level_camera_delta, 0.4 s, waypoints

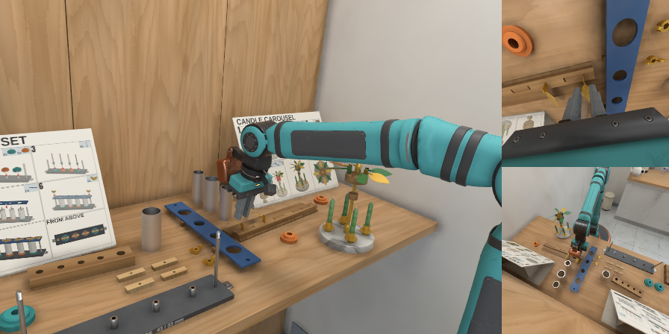R 13 448 936, -15 98 16, -73 0 -69, 16. Camera 517, 3 32 95, 100 -8 0

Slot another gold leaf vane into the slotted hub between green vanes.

R500519500500500500500
